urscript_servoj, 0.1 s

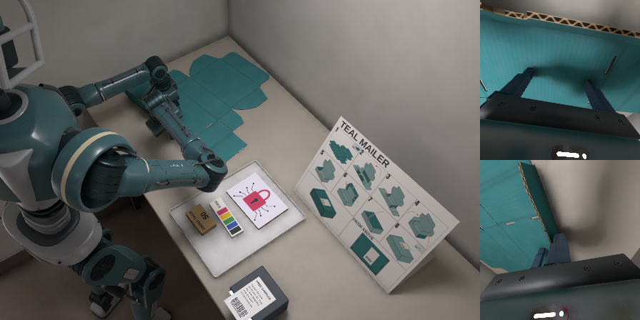R joints 48 22 -75 98 40 -83 -5, 440 -31 64, 25 9 -96, -94 27 -22, 0. L joints 41 -3 -29 53 16 -85 8, 562 75 16, 11 -3 -99, 28 96 0, 100. Torso joints 479. Base. Camera -225 -775 1234, 48 33 -81, 55 -83 -2
servoj([0.8425, 0.3845, -1.3026, 1.7180, 0.7032, -1.4455, -0.0805]) # right
rq_move(255) # right
servoj([0.7167, -0.0533, -0.5058, 0.9315, 0.2718, -1.4898, 0.1464]) # left
rq_move(24) # left
set_torso([0.479])
set_base([0.000, 0.000, 0.0000])

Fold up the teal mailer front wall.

servoj([0.8632, 0.3732, -1.2560, 1.5803, 0.8235, -1.3934, -0.2010]) # right
servoj([0.7141, -0.0556, -0.5081, 0.9015, 0.2749, -1.4753, 0.1365]) # left
rq_move(23) # left
set_base([0.000, 0.000, -0.0001])
